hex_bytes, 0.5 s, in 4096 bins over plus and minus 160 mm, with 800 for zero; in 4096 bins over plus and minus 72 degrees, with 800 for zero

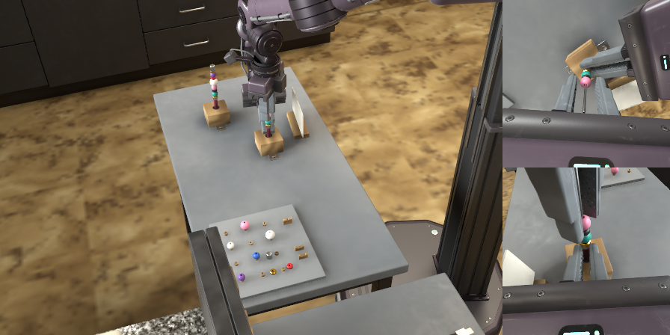R -12 1008 1258, 9 50 -86, -99 0 -11, 9. L -10 951 1249, 0 100 0, 41 0 91, 25. Base. Camera 1067, -4 67 74, 100 5 0

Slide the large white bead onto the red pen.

8017FF801800800800FFA5A14D4767802800835BE3800800800
